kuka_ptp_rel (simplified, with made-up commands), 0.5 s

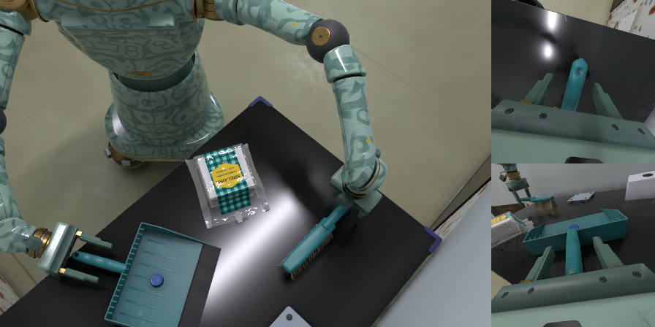R joints 84 20 -65 48 -55 58 -106, 753 -32 48, 25 94 -23, 97 -26 0, 70. L joints -45 127 36 57 142 -87 -27, 610 561 48, -10 8 -99, 71 71 -1, 70. Torso joints 81. Camera 1056 289 1097, -47 1 -88, 1 100 1

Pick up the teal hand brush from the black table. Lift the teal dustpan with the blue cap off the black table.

R: PTP_REL {A1 -0.10, A2 -0.56, A3 0.09, A4 -1.04, A5 0.06, A6 0.44, A7 -0.76}
R: GRIP(30.0)
L: PTP_REL {A1 -0.58, A2 0.21, A3 0.09, A4 -0.40, A5 0.12, A6 0.28, A7 -0.27}
L: GRIP(30.0)
